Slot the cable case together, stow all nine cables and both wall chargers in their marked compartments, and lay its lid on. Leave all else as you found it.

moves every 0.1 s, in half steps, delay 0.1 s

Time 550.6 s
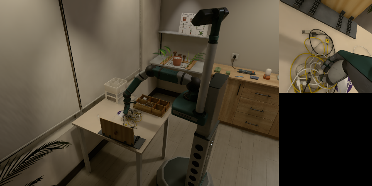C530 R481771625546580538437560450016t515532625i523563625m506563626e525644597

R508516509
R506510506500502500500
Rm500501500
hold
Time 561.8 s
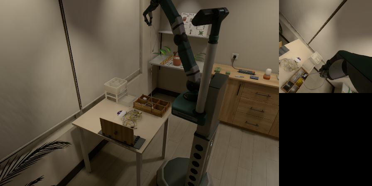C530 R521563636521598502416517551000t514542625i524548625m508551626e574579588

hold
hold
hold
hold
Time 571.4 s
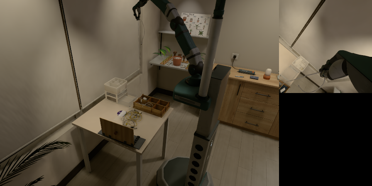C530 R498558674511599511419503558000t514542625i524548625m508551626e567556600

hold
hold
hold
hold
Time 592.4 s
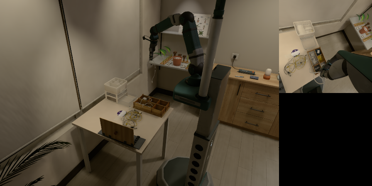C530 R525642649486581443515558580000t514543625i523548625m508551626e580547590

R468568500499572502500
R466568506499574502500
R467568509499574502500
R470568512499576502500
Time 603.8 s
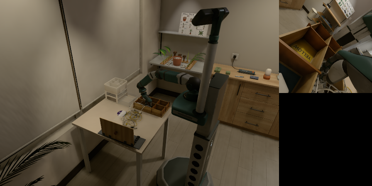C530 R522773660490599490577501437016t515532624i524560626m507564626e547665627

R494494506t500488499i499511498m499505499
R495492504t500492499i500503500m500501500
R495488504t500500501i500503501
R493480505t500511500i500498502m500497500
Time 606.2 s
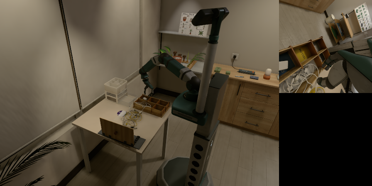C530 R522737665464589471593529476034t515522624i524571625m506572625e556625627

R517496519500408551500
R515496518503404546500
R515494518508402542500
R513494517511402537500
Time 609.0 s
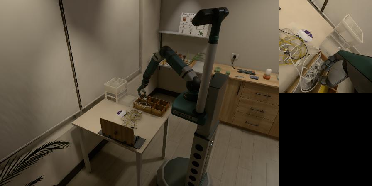C530 R507744659532594493419531549021t515528624i524564625m506564625e549613614

R413536443524452510500t501509498i500496499m500496498
R413536443524454510500t500498500i500501500m500501500
R413536443526454511500t500501500i500500501m500499500
R418538443524456510500t499496502i500503501m500503501
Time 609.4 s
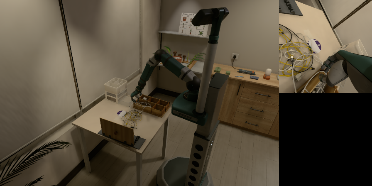C530 R491751650526595516406521526014t516533623i524562624m506562624e541618609

R425544450522462510500
R437550461520468509500m500502501
R462560482512482507500
R486560501
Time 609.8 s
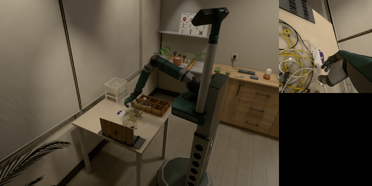C530 R475761640511592538401512500021t515529625i524565625m506565625e531631604

R499540506
hold
hold
R500498500500500500500
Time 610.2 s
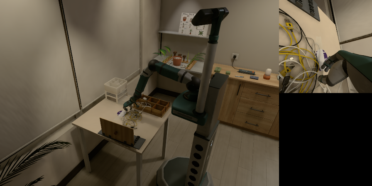C530 R474768641510591539401511500021t515529625i524565625m506565625e530636605

R501502503
R500514507500502500500
R503526511
R502530513500502500500
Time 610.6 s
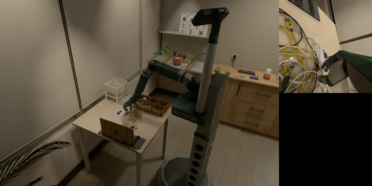C530 R474769642511592539401511500021t515529625i524565625m506565625e530638605

R503526511500502500500
R501514505
hold
R500500500
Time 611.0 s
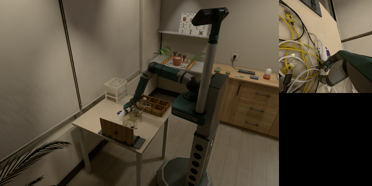C530 R474773644511592539401511501021t515529625i524564625m506565625e530641606

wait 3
Ri501500500
R499502502
hold
Ri500501500
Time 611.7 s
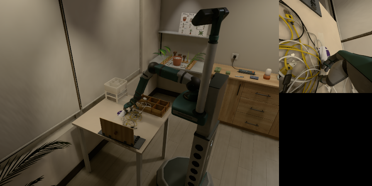C530 R474774644511592539401511501021t515529625i524564625m506565625e530641606

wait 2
Rt500506500i500496500m500495500
hold
Rt500506500i500496500m500495500
Rt500505500i500495500m500495500
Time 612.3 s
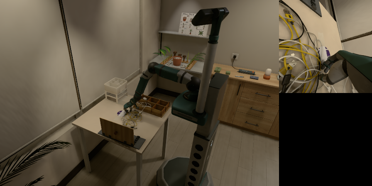C530 R474774644511592539401511501011t515534625i524561625m506560625e530642606

Rt500505500m500495500
Rt500505500i500495500m500494500
Rt500505500i500495500m500494500
Rt500506500i500495500m500494500
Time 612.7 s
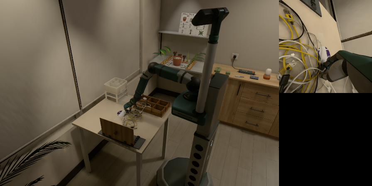C530 R474774644511592539401511501000t515539625i524556626m506554626e530642606

Rt500507499i499494499m500494499
Rt500507499i499494499m500493499
Rt501503499i499494499m500497499
Ri500494499
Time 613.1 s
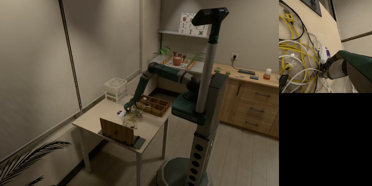C530 R474774644511591539401511501000t515539626i524552626m507552627e530642606

Rt501511496i499496498m499493496
Rt501518494i498495497m499490495
Rt502523492i497494497m498488494
hold
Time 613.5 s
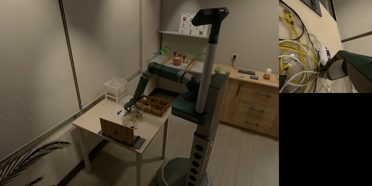C530 R474774644511591539401511501000t515540626i523547625m507551627e530642606

hold
hold
hold
hold
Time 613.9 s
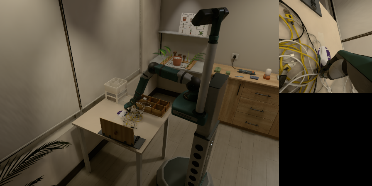C530 R474774644511591539401511501000t514540626i523547624m506550627e530642606

hold
hold
R502496501
R502492501
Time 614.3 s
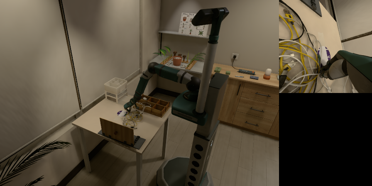C530 R474774644511591539401512501000t514540626i523547624m506550627e530641606

R500482500
R500470500
R500458500
R500446500
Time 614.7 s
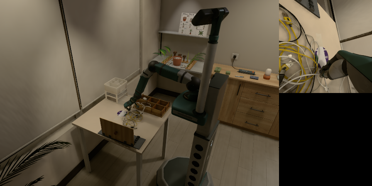C530 R474768644511591539401511501000t514540626i523547624m505550626e531636606

R500452500
R500474500
hold
hold
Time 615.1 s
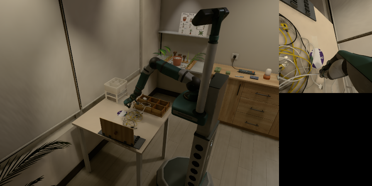C530 R475762644511591539401511501000t514541626i523547624m505549626e532631605

hold
hold
hold
hold
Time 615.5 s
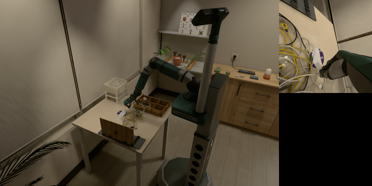C530 R475762644511591539401511501000t514541626i523547624m505549626e532631605

hold
hold
R511478520496510502500
R523456541493520505500
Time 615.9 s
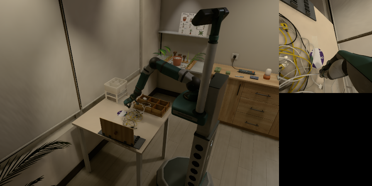C530 R475762644511592539401511502000t514541626i523547624m505549626e532631605

R531444550492526507500
R534452552492528507500
R537464556491530508500
R543480557490532510500
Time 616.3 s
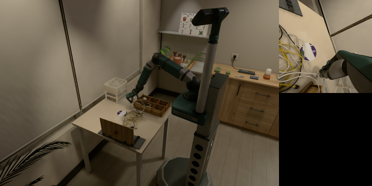C530 R481752654513594531402507520000t514541625i523547624m505549626e538623608

R545492558490534510500
R547502558490534510500
R547508558490534513500
R547510558492534514500
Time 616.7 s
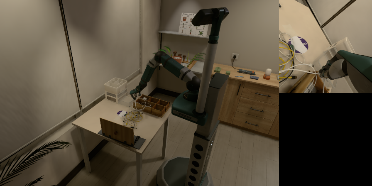C530 R491751666511598519411502545000t514541625i523547624m505548626e545622616

R546508557492534514500
R543506553493532512500
R531504534495520509500
hold
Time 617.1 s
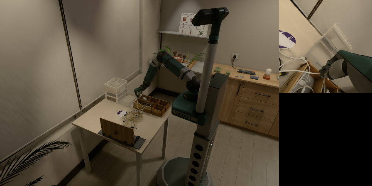C530 R498752676506599512422497563000t514541625i523547624m505548626e549624621

hold
hold
R502500501500500500500
hold
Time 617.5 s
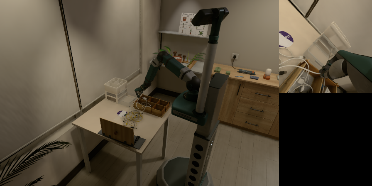C530 R499752676506599512423497563000t514541625i523547624m505548626e549624621

hold
R500502500504486489500
R500504500512464475500
R501506498517448466500
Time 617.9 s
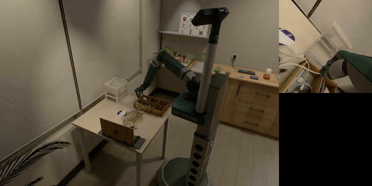C530 R499753676513598517416502554000t514541625i523547624m505548626e549624621

R501506498518444464500
R503508499518442464500
R504508498518442464500
R506510497517442466500
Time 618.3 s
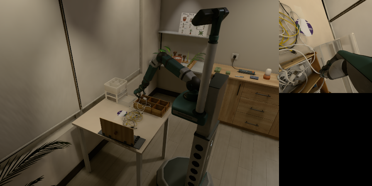C530 R500754677525589538404520518000t514541625i523547624m505548626e547626621

R510516494518444469500
R511524493515464483500
R512530488508494502500
R511532485504516516500
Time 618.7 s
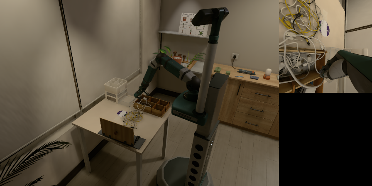C530 R502757676525581553405532496000t514541625i523547624m505548626e546627620

R511534485501522522500
R510536487500524523500
R507534492499524522500
R504534493498524524500
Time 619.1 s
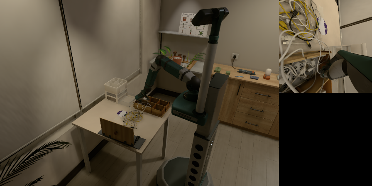C530 R504765673520585549402516513000t514541625i523547624m505548626e545633622

R503532495498522524500
R503534495496522523500
R503532495496522523500
R503526495497516517500
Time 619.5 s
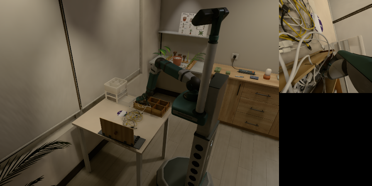C530 R504771672514589544404502527000t514541625i523547624m505548626e545638623

Rt502516495i500498499m500494497
R500502500501502503500t502514496i500499499
Rt502512497i500500499m500496498
hold
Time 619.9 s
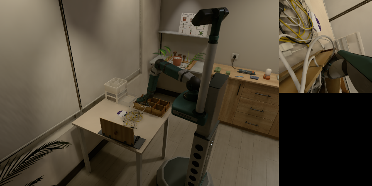C530 R505774672511590543405496532000t515541626i523547624m506548626e545642624

Rm500495497
Rt501513496i500498499m500494497
hold
hold
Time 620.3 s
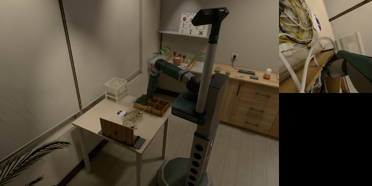C530 R505774672511590543405496532000t515541626i524547625m507549626e545642624

Rt501514496
hold
hold
Ri499497499
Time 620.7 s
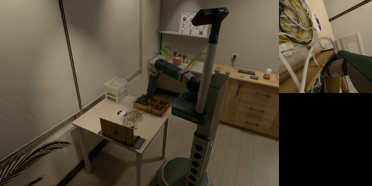C530 R505774672511590543405496532000t515541626i524547625m507549626e545642624

hold
hold
hold
R503502499t500513496i499497499m499495497
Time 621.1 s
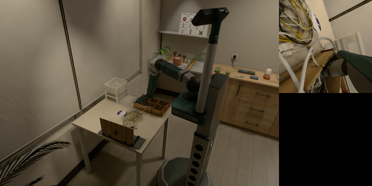C530 R505774672511590543405496532000t515542626i524548625m507549626e545642624

Rt500505498i500503501m500501499
R506500497t500491500i501513502m500514500
R508500498t500484499i500520501m500519500
R508500498i500522500m499517500
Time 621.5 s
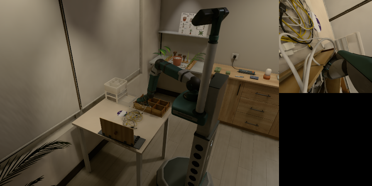C530 R506774671511590543405497532000t515539626i524552626m507556626e545642624

R507500500t500482497i500521497m499512499
R507498500t500486498i500516497
R507494500500502500500t500488498i500510498m500503500
R505492499i500506499
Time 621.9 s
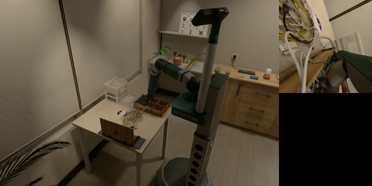C530 R507774671511589543405497532038t516520623i524575624m506572625e545641624

R505488499t500505500i500501501m500498499
R508482498t500515500i500495502m500495499
R511474497t501520498i499491501m500493498
R511464497
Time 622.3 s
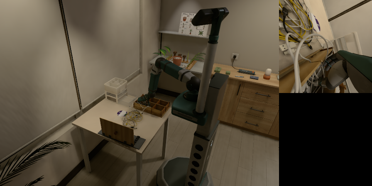C530 R508771670512590543406497533030t516526623i524575625m506568624e546638624

R511456497500502500500t501509498i500494499m500496499
R508442498t499488503i501501501m500506502
R504436500
R502454501
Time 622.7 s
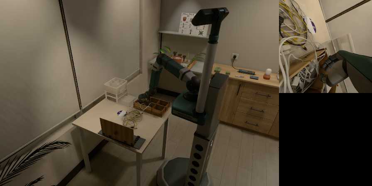C530 R510759670512589543406496533028t516527624i524571625m506569625e549626622

hold
Rt500498500
hold
R500500500
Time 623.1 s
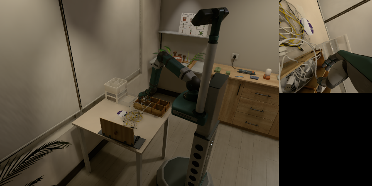C530 R510756670512590543406496533033t515523624i524571626m506571625e549624622

R500494500
R500464500
R500432500498500499500
R506412501491506499500
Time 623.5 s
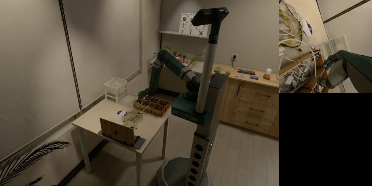C530 R510750670512590543406497533034t515523624i524571626m506571625e551618620

R518416506482514499500
R538438515462532494500
R554462522443552490500
R562478525435564488500
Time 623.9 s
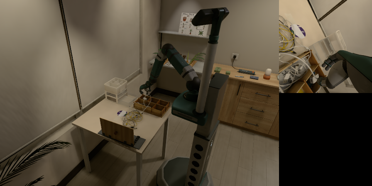C530 R517737671521596516415510552034t515522624i524572626m506571625e559606617

R567484525435570485500
R568488523438572483500
R566490522446568482500
R545492514464544486500
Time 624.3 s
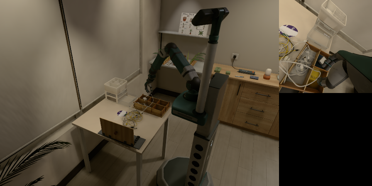C530 R530734673526589463450545574034t515522624i524572626m506571625e565608623

R519498507485518494500
hold
hold
hold
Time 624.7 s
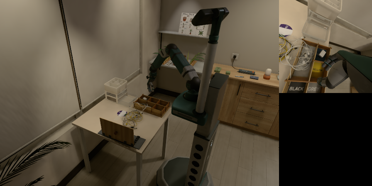C530 R533733674525586456457551575034t515522624i524572626m506571625e566610624

hold
hold
hold
R494508487489542498500t500492500i500507500m500508500
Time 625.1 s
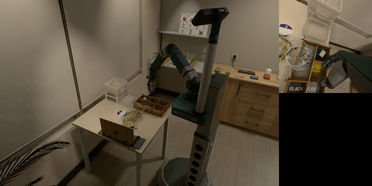C530 R533733674526586456457551575034t515522624i524572626m506571625e566610624

R485518475480584495500t500485500i500515500m500515500
R481522466476604490500i500513500
R481522466479604485500t500492500
R481520461482604480500
